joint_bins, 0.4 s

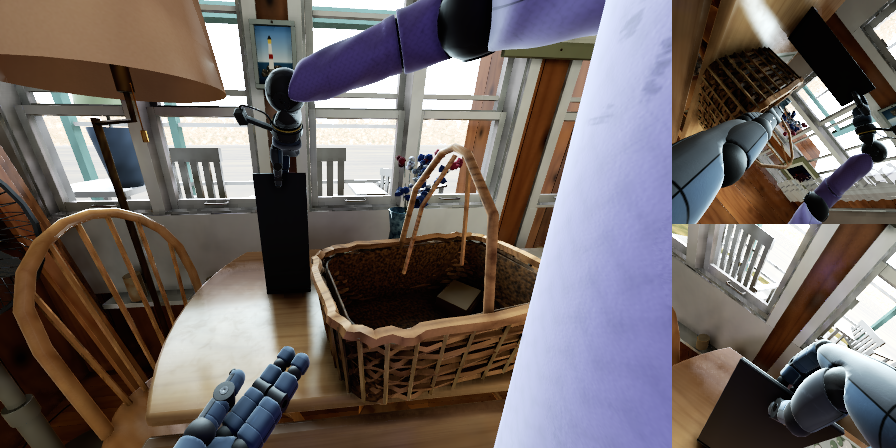R joints 112 41 -124 70 73 -58 85, 662 -404 321, 10 9 -99, 71 -71 0, 0, tips 17 31 105, 26 47 106, 7 47 106. L joints 47 17 -100 91 -126 -41 -8, 346 -113 251, 15 -50 85, -13 84 52, 26, tips 51 -88 63, 26 -130 85, 7 -130 85. Torso joints 395. Head -50 20. Camera 208 -73 411, 60 -72 -34, -77 -64 0

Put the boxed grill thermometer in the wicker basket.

139 131 131 134 129 116 118 0 128 128 128 128 128 128 128 128 128 128 128 128 128 128 128 128 78 128 128 128 128 128 128 128 128 128 128 128 128
